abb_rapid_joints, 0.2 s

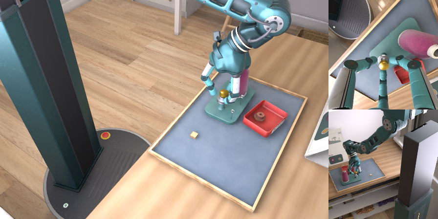R joints -1 32 39 0 -111 0, 458 4 847, 0 0 -100, 100 1 0, 34, tips 0 -26 153, 22 13 153, -22 12 153. Torso joints 831. Base. Camera 473 -587 1368, -21 67 -72, 96 29 -1
MoveAbsJ [-0.6,32.1,39.4,0.0,-111.4,-0.2], vmax, fine, tool0;
g_MoveTo 34.4;
Set_thumb [0.0,-25.7,152.8];
Set_index [22.3,12.9,152.6];
Set_middle [-21.6,12.5,152.5];
Set_torso [830.8];
Set_base [0.0,0.0,0.0];

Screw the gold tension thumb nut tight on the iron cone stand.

MoveAbsJ [-4.9,30.3,42.7,-15.0,-110.1,-22.9], vmax, fine, tool0;
g_MoveTo 34.6;
Set_thumb [0.0,-25.8,152.8];
Set_index [22.3,12.7,152.5];
Set_middle [-21.0,12.3,152.4];
Set_base [-0.1,0.0,0.0];
